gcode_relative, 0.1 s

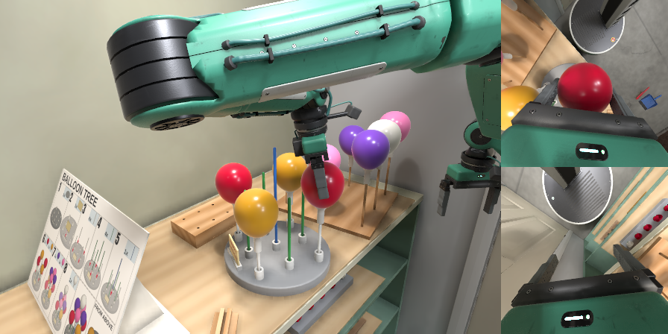R 202 -99 122, 0 0 -100, 50 87 0, 110. L 342 271 250, -13 -15 -98, -78 63 1, 91. Base. Camera -136 722 569, 80 -45 -39, -51 -86 -5

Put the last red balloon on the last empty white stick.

T2 G91 G1 X0.6 Y0.0 Z-2.1 A0.1 B0.1 C0.1 S78.4
